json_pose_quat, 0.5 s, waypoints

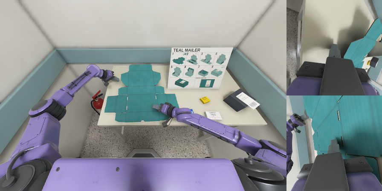R 440 -81 18, 54 65 -53, 4 -65 -76, 0. L 697 218 22, 36 -55 -75, 2 -80 59, 0. Base. Head 0 55. Camera 120 0 610, 57 0 -82, 0 -100 0
{"right": {"position": [0.440, -0.081, 0.018], "rotation": [0.406, -0.869, 0.100, -0.264], "gripper": 0.000}, "left": {"position": [0.697, 0.218, 0.022], "rotation": [0.305, 0.934, 0.068, 0.172], "gripper": 0.000}, "base": [0.000, 0.000, 0.000], "head": [-0.001, 0.961]}

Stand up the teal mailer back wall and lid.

{"right": {"position": [0.439, -0.081, 0.005], "rotation": [0.395, -0.877, 0.102, -0.255]}, "left": {"position": [0.698, 0.196, 0.021], "rotation": [0.366, 0.912, 0.083, 0.167]}}
